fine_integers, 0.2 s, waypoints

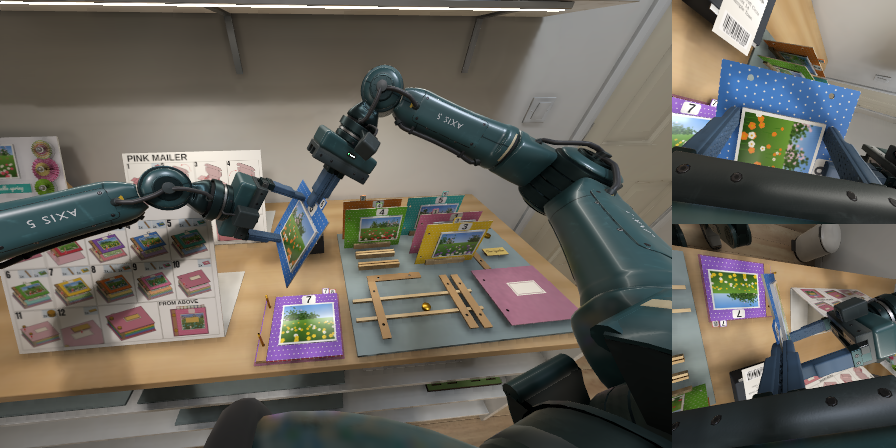R 465 -116 290, 0 57 -82, 1 82 57, 1. L 507 -62 236, 16 -81 -56, 3 -56 83, 99. Base. Camera 111 -30 511, 75 -27 -61, -34 -94 0
46489,-11574,28997,-203,-29905,-9333,104,50681,-6228,23599,21645,1219,1570,9884,0,0,0

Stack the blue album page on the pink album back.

46487,-11546,29068,-178,-29898,-9400,0,50678,-6216,23539,21648,1220,1568,5726,10,19,3
